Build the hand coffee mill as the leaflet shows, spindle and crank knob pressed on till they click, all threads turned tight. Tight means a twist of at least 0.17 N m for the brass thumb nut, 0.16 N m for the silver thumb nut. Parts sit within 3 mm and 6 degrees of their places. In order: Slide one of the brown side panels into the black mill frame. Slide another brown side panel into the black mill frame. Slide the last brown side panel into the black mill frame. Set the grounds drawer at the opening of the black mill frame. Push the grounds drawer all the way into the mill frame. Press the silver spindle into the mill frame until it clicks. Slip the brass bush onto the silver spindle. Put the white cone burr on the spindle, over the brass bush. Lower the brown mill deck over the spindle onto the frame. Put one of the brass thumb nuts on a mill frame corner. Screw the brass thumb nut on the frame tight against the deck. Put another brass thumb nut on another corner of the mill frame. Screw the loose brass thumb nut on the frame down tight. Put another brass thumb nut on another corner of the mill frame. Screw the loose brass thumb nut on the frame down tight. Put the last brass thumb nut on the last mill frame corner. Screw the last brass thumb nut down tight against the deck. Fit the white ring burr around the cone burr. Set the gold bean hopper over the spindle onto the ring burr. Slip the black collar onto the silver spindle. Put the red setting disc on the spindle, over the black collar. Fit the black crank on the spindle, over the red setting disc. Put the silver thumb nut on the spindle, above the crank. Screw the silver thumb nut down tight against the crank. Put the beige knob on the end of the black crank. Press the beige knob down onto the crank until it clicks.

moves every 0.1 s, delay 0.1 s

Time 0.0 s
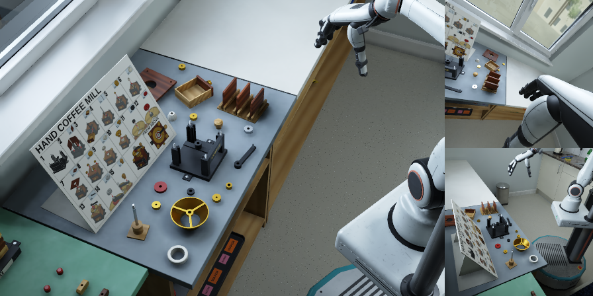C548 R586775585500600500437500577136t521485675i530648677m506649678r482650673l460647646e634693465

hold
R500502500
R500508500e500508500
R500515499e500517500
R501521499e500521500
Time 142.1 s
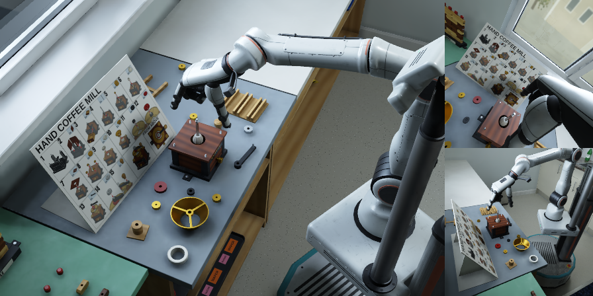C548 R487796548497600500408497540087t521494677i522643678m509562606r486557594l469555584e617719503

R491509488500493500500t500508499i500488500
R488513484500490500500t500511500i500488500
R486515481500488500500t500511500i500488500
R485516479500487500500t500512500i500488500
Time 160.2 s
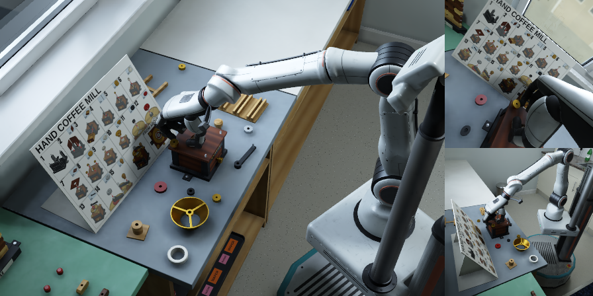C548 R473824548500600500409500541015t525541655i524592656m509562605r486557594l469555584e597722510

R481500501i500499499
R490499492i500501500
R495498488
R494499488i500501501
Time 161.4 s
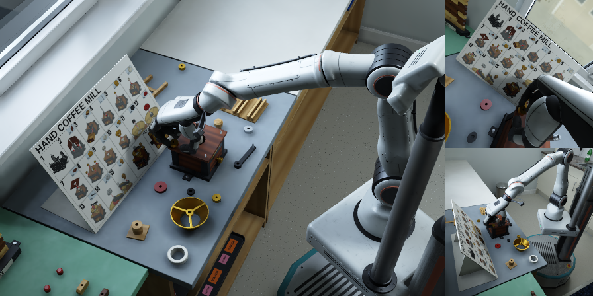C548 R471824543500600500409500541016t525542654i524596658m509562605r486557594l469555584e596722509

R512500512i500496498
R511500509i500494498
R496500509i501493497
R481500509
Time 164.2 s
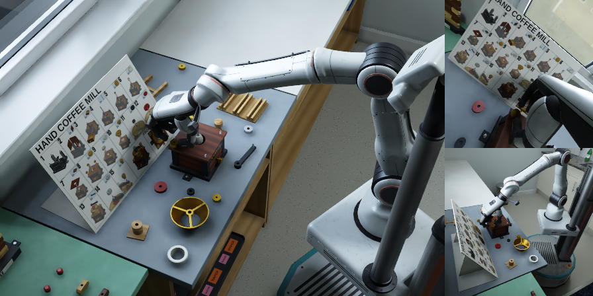C548 R467824546500600500409500541018t522538655i525591656m509562605r486557594l469555584e592723510

R491499489t503504500
R492499491t503506499
R507499491t502506499
R522498492t501505499
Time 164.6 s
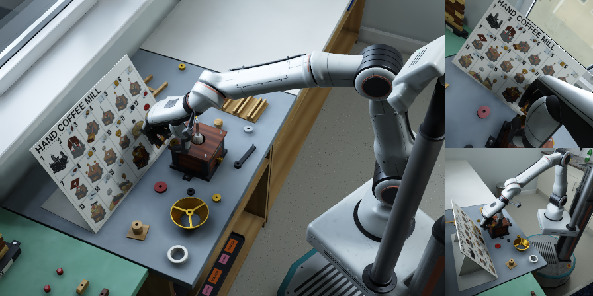C548 R465824542500600500409500541014t525542655i525592657m509562605r486557594l469555584e592723509

R521498499t499500500
R512499507t499498500
R508500512
R509500513
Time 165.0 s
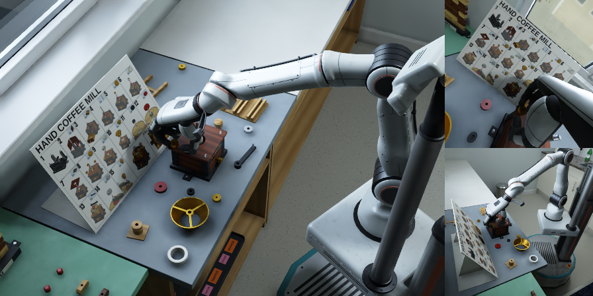C548 R471824543500600500408499540016t525542655i524596658m509562605r486557594l469555584e597722509

R512500512i500496498
R511501509i500494497
R496500509i500493497
R481500509
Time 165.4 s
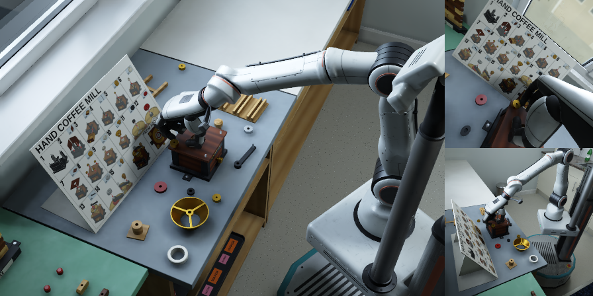C548 R473824548500600500409500541015t525541655i524592656m509562605r486557594l469555584e596722510

R482500502i500498500
R491499492i500501501
R494498488i500502501
R493499487
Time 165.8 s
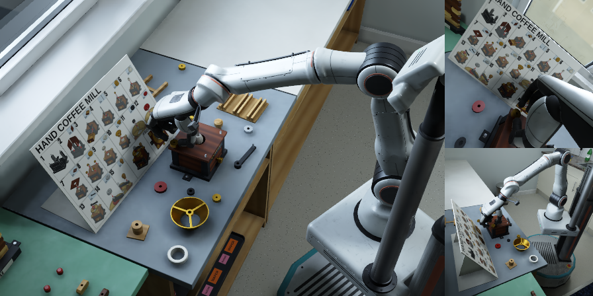C548 R467824546500600500409500541018t522538655i525591656m509562605r486557594l469555584e592723510

R491499489t502504499
R492499491t502506499
R507498491t502506499
R522498492t501505499
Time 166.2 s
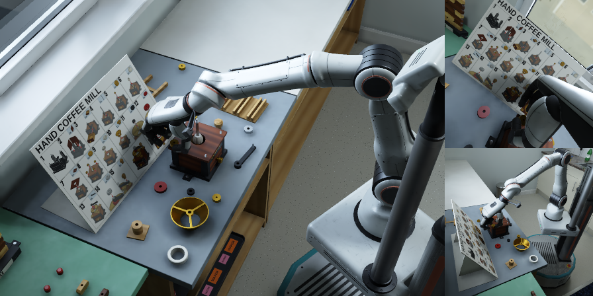C548 R465824542500600500409500541014t525542655i525592656m509562605r486557594l469555584e592723509

R521498499t500501500
R511499508t499498500
R508500513
R510501513
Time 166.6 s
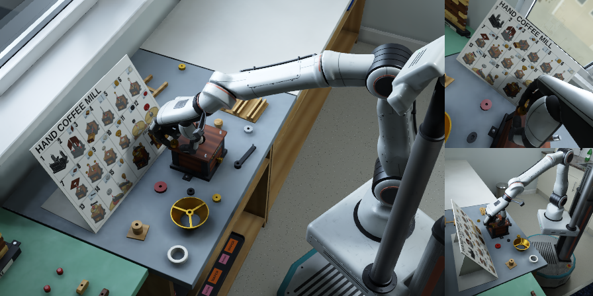C548 R471824543500600500408500540016t524542654i525596657m509562605r486557594l469555584e597722509

R512500511i500495499
R511500509i500494498
R496500509i500493498
R481500509i500494498
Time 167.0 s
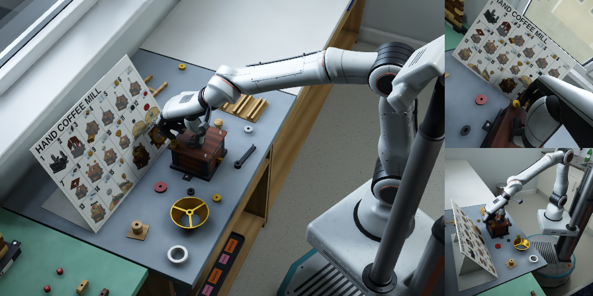C548 R473824548500600500409500541015t524541654i524592656m509562605r486557594l469555584e597722510

R481500501i500498499
R490499492i500501500
R494498488
R493499488t503503500
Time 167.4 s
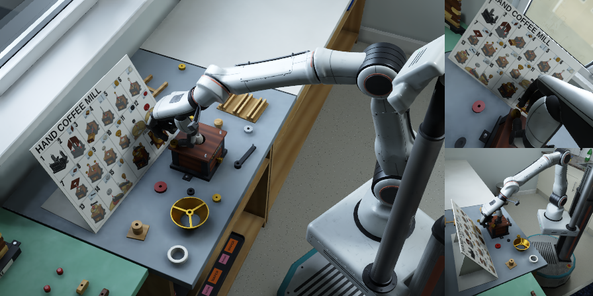C548 R467824546500600500409500541018t522537655i525591656m509562605r486557594l469555584e592723510

R491499489
R492498491t504506499i500501501
R506498491t503507498
R521499490t501505498
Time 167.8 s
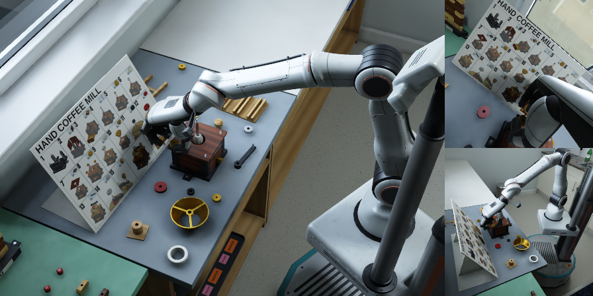C548 R465824542500600500409500541014t525542655i525592657m509562605r486557594l469555584e592723509

R519499494t499500500
R508499498
Rt499498501
hold
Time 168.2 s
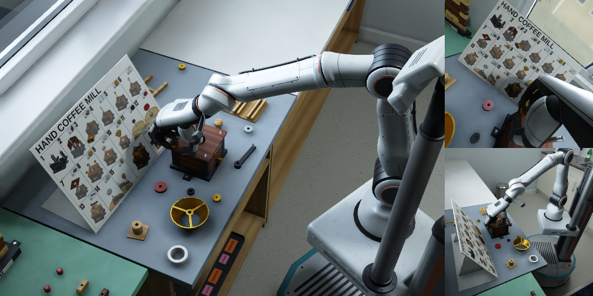C548 R470824540500600500409500541014t525542655i525592657m509562605r486557594l469555584e596722508

R501499501
R503499506
R505499510
R507499512
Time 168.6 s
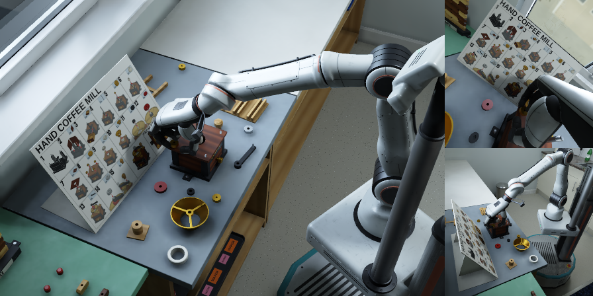C548 R470824542500600500409500541015t525541655i525594657m509562605r486557594l469555584e596722508

R510499513i499498499
R513499512
R511500509i500494498
R497500509
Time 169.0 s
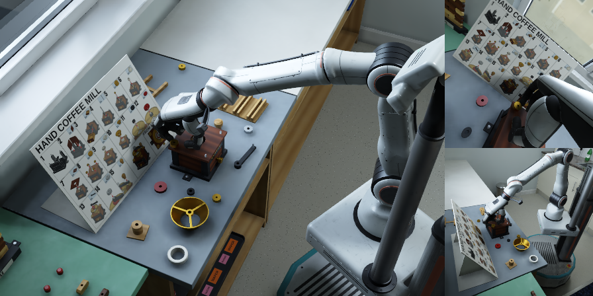C548 R474824547500600500409500541016t525541655i524594657m509562605r486557594l469555584e598722509

R481500509i501495498
R481500501500500499500i500499500
R490499492i500501500
R495497488
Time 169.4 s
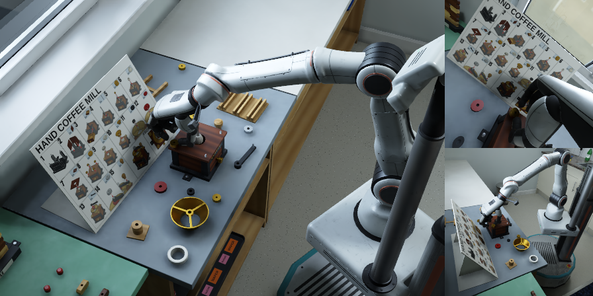C548 R467824548501600500409501541016t521539655i525591656m509562605r486557594l469555584e591723511

R494498486t504502499i500501500
R491499487t506504498
R491498489t506506498
R506498491t503507498
